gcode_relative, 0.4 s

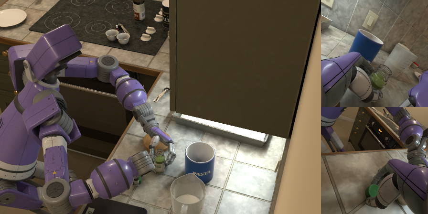R 292 -400 17, -1 0 -100, 21 98 0, 32, tips 15 21 125, 21 67 125, 4 68 125, -12 61 121. L 401 -388 51, -53 -73 -43, -81 59 0, 36, tips 15 -20 124, 21 -71 126, 3 -72 125, -12 -70 122. Camera -63 -1474 1370, 30 69 -66, 91 -41 -2

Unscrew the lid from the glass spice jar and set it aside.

T1 G91 G1 X-0.1 Y0.1 Z-1.0 A0.0 B0.0 C0.0 S34.1
T1 M100 (thumb) -0.4 -17.1 3.0
T1 M100 (index) 0.6 9.0 1.9
T1 M100 (middle) -1.1 8.2 2.2
T1 M100 (ring) -0.7 1.3 0.3
T2 G91 G1 X0.0 Y0.0 Z0.0 A0.0 B0.0 C0.0 S21.1
